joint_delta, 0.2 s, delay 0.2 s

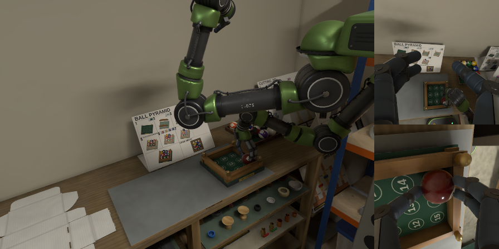R joints -45 24 92 -16 -99 -140, 444 141 79, -31 0 -95, -95 -1 31, 46, tips 0 -31 145, 12 32 147, -12 33 147. L joints 45 72 128 105 -106 136, 466 325 670, 83 -16 -53, -12 -99 11, 47, tips 0 33 145, 12 -32 147, -12 -32 146. Torso joints 647. Base. Camera -300 839 741, 80 -41 -43, -49 -87 -8

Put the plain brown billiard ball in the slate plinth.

R501496495501509502485t500525491i500477494m500476494 L500500500500500500501t500500500i500500500m500499500 B500500500
